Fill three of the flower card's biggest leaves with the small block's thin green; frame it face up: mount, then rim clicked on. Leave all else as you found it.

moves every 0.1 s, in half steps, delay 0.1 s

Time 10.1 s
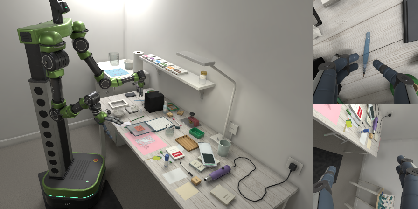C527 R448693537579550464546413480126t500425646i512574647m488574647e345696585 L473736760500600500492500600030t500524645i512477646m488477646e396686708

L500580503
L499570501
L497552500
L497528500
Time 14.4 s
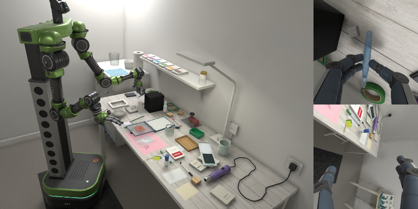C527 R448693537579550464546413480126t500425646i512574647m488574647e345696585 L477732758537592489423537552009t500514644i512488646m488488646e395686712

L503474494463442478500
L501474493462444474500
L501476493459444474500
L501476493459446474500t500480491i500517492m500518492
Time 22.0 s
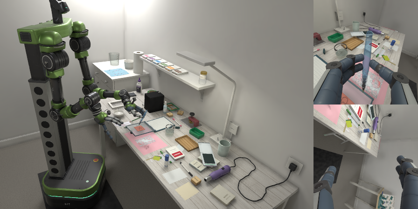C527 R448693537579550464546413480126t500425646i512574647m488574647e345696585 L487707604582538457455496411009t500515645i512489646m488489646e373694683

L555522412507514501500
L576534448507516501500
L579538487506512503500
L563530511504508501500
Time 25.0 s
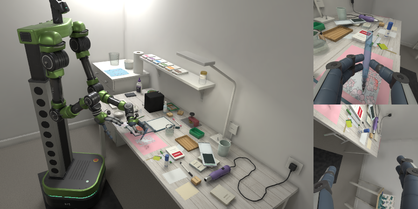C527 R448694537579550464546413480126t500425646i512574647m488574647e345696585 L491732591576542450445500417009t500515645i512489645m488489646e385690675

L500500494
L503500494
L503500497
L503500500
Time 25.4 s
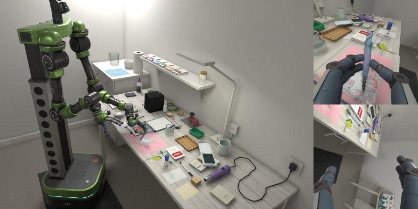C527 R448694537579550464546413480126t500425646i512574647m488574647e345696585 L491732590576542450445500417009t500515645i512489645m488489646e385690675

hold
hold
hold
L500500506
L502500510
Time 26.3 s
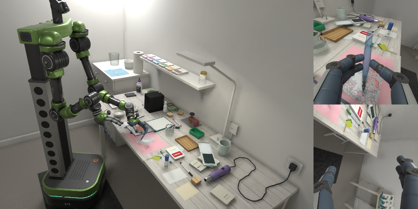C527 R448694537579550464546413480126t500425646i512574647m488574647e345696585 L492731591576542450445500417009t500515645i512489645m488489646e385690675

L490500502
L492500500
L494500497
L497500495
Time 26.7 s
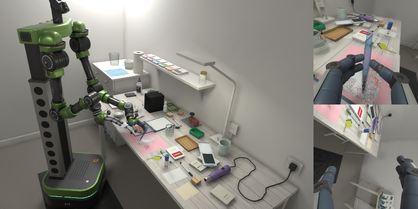C527 R448694537579550464546413480126t500425646i512574647m488574647e345696585 L490731592576542450445500417009t500515645i512489645m488489646e384691676

L500500494
L501500493
L504500493
L504500493
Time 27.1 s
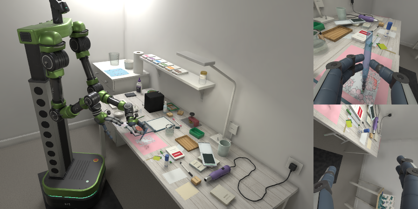C527 R448694537579550464546413480126t500425646i512574647m488574647e345696585 L490731590576542450445500417009t500515645i512489645m488489646e384691675

L504502496
L504502501
L503502505
L505500510
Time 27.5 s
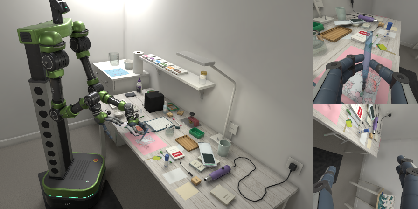C527 R448694537579550464546413480126t500425646i512574647m488574647e345696585 L491731590576542450445500417009t500515645i512489645m488489646e386690675

L503500511
L502500510
L498500509
L496502507
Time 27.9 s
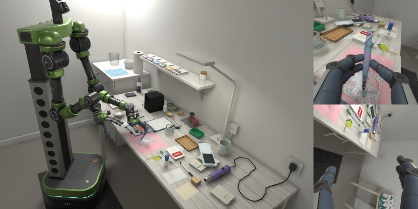C527 R448694537579550464546413480126t500425646i512574647m488574647e345696585 L492731591576542450445500417009t500515645i512489645m488489646e386690675

L493502505
L490502505
L489500503
L489500503
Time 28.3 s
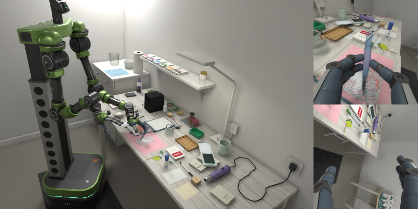C527 R448694537579550464546413480126t500425646i512574647m488574647e345696585 L491732592576542450445500417009t500515645i512489645m488489646e385690676

L492500500
L494502497
L497502495
L498500493
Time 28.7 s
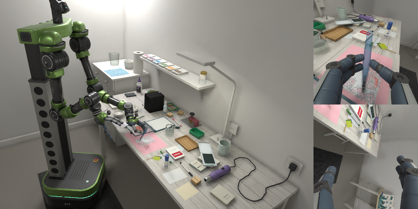C527 R448694537579550464546413480126t500425646i512574647m488574647e345696585 L490732592576542450445500417009t500515645i512489645m488489646e384691676

L501500493
L504500493
L505500491
L505500494
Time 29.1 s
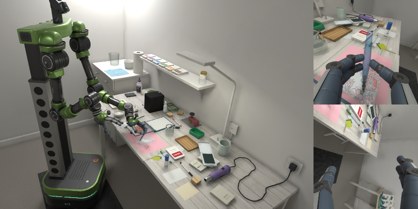C527 R448694537579550464546413480126t500425646i512574647m488574647e345696585 L490732590576542450445500417009t500515645i512489645m488489646e384691675

L504502498
L504500501
L508486500
L511470497
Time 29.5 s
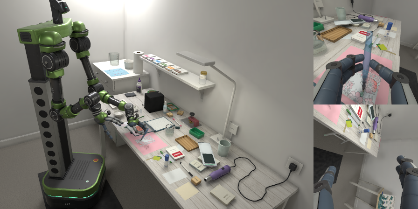C527 R448694537579550464546413480126t500425646i512574647m488574647e345696585 L491731589576542450445500417009t500515645i512489645m488489646e386690675

L515450495
L517442493
L512454495
hold
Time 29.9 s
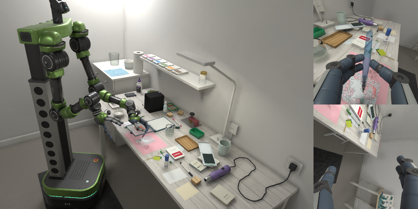C527 R448694537579550464546413480126t500425646i512574647m488574647e345696585 L494723588576542450445500417009t500515645i512489645m488489646e387689674

hold
hold
hold
L492514503
L486530506
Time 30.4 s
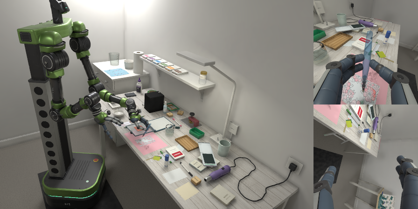C527 R448694537579550464546413480126t500425646i512574647m488574647e345696585 L495721588576542450445500417009t500515645i512489645m488489646e388689674

L479544508
L481548510
L482540508
L486530506
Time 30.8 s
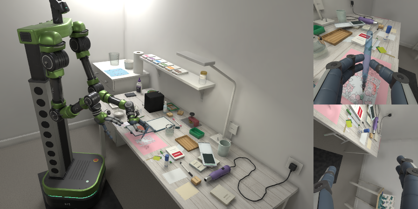C527 R448694537579550464546413480126t500425646i512574647m488574647e345696585 L492728589576542450445500417009t500515645i512489645m488489646e386690674

L492518503
L496508499
L500504497
L503502497
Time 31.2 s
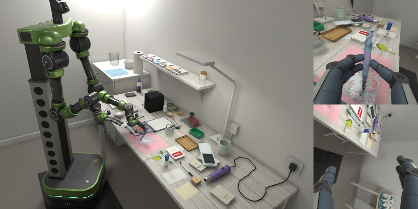C527 R448694537579550464546413480126t500425646i512574647m488574647e345696585 L491731590576542450445500417009t500515645i512489645m488489646e385690675

L503502500
L503500503
L503500505
L503500508
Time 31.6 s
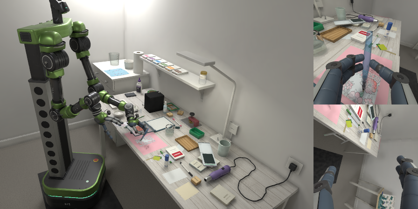C527 R448694537579550464546413480126t500425646i512574647m488574647e345696585 L491732589576542450445500417009t500515645i512489645m488489646e386690674

L503500508
L502500510
L500500508
L500498508
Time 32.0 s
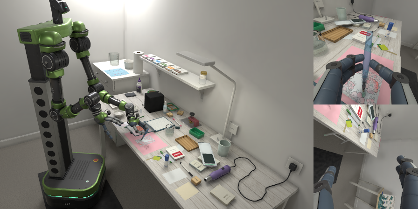C527 R448694537579550464546413480126t500425646i512574647m488574647e345696585 L492731591576542450445500417009t500515645i512489645m488489646e386690675

L503486503
L510470495
L513452485
L514444478
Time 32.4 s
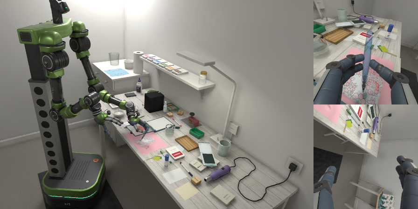C527 R448694537579550464546413480126t500425646i512574647m488574647e345696585 L493729591576542450445500417009t500515645i512489645m488489646e386690675

L510456482
L504476490
hold
hold
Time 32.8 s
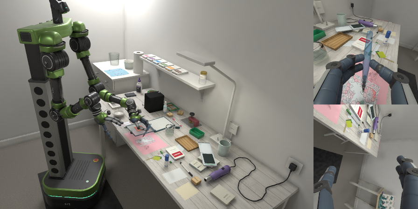C527 R448694537579550464546413480126t500425646i512574647m488574647e345696585 L495721588576542450445500417009t500515645i512489645m488489646e388689673

hold
L481490494
L463478488499496499500
L435460495496492499500
L420448514493488499500
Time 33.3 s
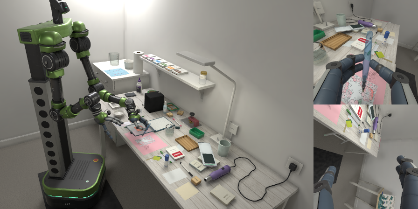C527 R448694537579550464546413480126t500425646i512574647m488574647e345696585 L493720586576542450445500416009t500515645i512489645m488489646e386690674

L428454553493486499500
L450468592491486498500
L474486619493488496500
L487496628493488496500
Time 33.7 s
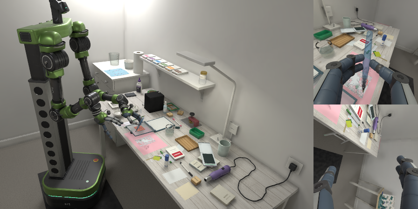C527 R448693537579550464545413480126t500425646i512574647m488574647e345696585 L482712591579540454451497413009t500515645i512489645m488489646e372694681

L494502629493490496500
L494502629493490496500
L494502629494490497500
L494502629494488497500
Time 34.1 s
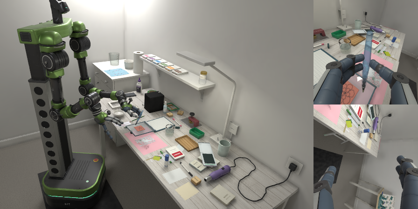C527 R448694537579550464546413480126t500425646i512574647m488574647e345696585 L479711614583537458457494410009t500515645i512489645m488489646e361696690

L494502629494488497500
L494502629494488497500
L494502629494490497500
L494502629494490497500
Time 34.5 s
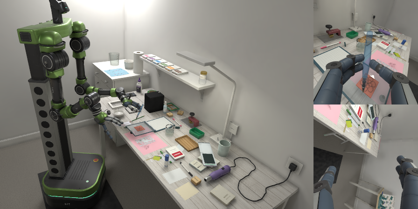C527 R448693537579550464546413480126t500425646i512574647m488574647e345696585 L478711639586534462463491407009t500515645i512489645m488489646e351696692

L494502629493488496500
L494502629493488499500
L494502629493488499500
L496502631494490497500
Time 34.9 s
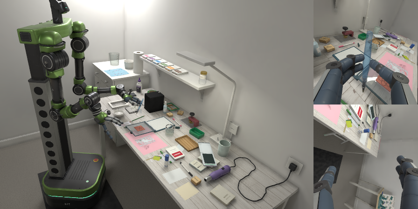C527 R448693537579550464546413480126t500425646i512574647m488574647e345696585 L477711662589531466469487406009t500515645i512489645m488489646e347695690

L496504631494490497500
L497502629494488497500
L496502628494488497500
L494502629494488497500
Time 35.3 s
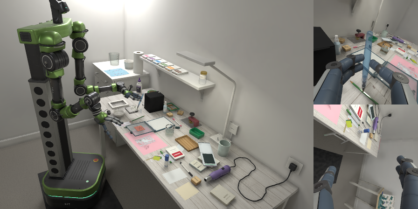C527 R448693537579550464546413480126t500425646i512574647m488574647e345696585 L476711683591529470473484405009t500515645i512489645m488489646e349696688

L494502629494490497500
L496502631494490497500
L500504629493488499500
L503506629493488499500
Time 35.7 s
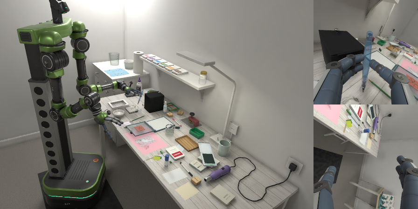C527 R448693537579550464546413480126t500425646i512574647m488574647e345696585 L475711705593526474479481404009t500515645i512489645m488489646e356696690

L515512627494488497500
L529518620494488497500
L547528609494490497500
L558532595493490496500
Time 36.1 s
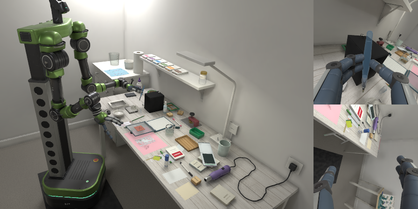C527 R448693537579550464546413480126t500425646i512574647m488574647e345696585 L478713731595523480486477404009t500515645i512489645m488489646e365695699

L556530572494492497500
L545526549496494499500
L528514525
hold
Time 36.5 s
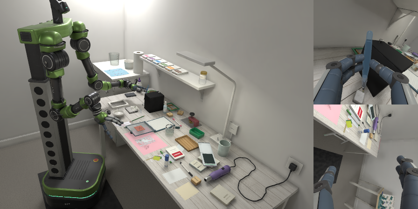C527 R448693537579550464546413480126t500425646i512574647m488574647e345696585 L487718745597521484490473404009t500515645i512489645m488489646e377692711

L501502501t500481492i500517492m500519490
hold
hold
hold
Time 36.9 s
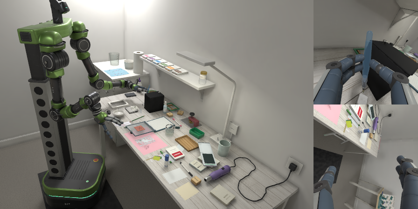C527 R448693537579550464546413480126t500425646i512574647m488574647e345696585 L489719747597521484490473404009t500515645i512489645m488489645e378691713

hold
L497500497
L498500496
hold
hold
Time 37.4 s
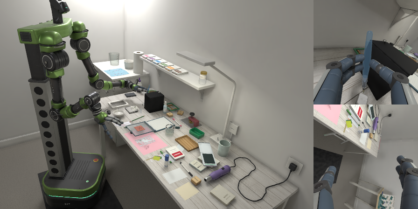C527 R448693537579550464546413480126t500425646i512574647m488574647e345696585 L489719747597521484490473404009t500515645i512489645m488489645e378691713

hold
L491518495500498500500
L487534491
L487544491
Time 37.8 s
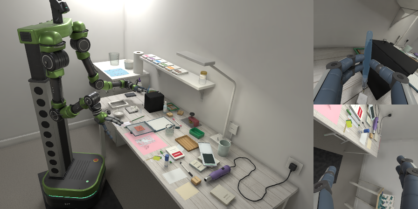C527 R448693537579550464546413480126t500425646i512574647m488574647e345696585 L489719746597521485491473404009t500515645i512489645m488489645e378691712

L491540495
L493526499
L492514500m500518491
L490504499
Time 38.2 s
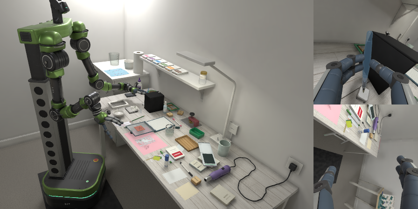C527 R448693537579550464546413480126t500425646i512574647m488574647e345696585 L487726745597521485491473404009t500515645i512489645m488489645e378691712

L488502495
L491500492
L495500490
L502500491
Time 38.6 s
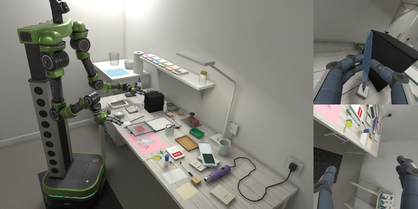C527 R448693537579550464546413480126t500425646i512574647m488574647e345696585 L486727745597521485491473404009t500515645i512489645m488489645e377692711

L507500493
L508500497
L509500502
L505500507
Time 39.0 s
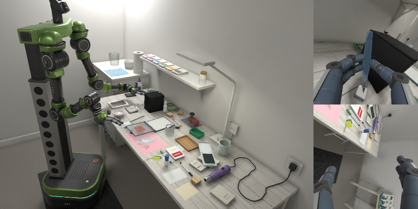C527 R448693537579550464546413480126t500425646i512574647m488574647e345696585 L487727744597521485491473404009t500515645i512489645m488489645e377692711

L500496508
L493480505
L487460494
L467436473504504501500
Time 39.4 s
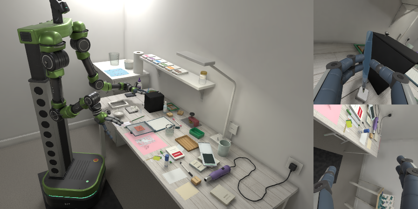C527 R448693537579550464546413480126t500425646i512574647m488574647e345696585 L487725745597521485491473404009t500515645i512489645m488489645e377691712

L451422453506506503500
L438416434507508504500
L442420418507508504500
L459438402507510501500
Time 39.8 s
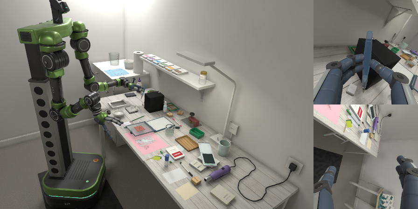C527 R448693537579550464546413480126t500425646i512574647m488574647e345696585 L479711736596524483489476404009t500515645i512489645m488489645e369694703

L478456386507512501500
L498478377507512501500
L509490379506510503500
L508498416503508500500t500480491i500516492m500517492
